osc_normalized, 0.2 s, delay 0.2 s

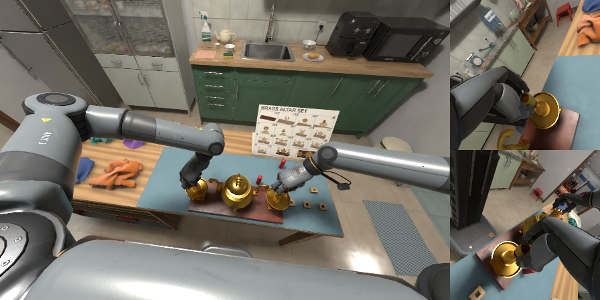R 379 -198 209, 1 0 -100, -30 95 -1, 28, tips 17 23 124, 25 67 125, 6 68 125, -13 42 57. L 383 166 209, -1 1 -100, 79 -61 -1, 30, tips 17 -23 124, 26 -72 125, 6 -69 125, -14 -42 56. Base. Camera 125 7 771, 60 7 -80, 11 -99 0

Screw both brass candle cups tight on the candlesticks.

[0.003, -0.004, 0.000, 0.001, 0.005, 0.629, 0.11, 0.000, 0.000, 0.000, 0.000, 0.000, 0.000, 0.000, 0.000, 0.000, 0.001, -0.004, 0.020, 0.000, 0.000, 0.000, 0.010, 0.004, 0.631, 0.10, -0.003, 0.008, -0.001, -0.003, 0.006, 0.000, 0.000, 0.000, 0.000, 0.000, 0.005, 0.026, 0.000, 0.000, 0.000]
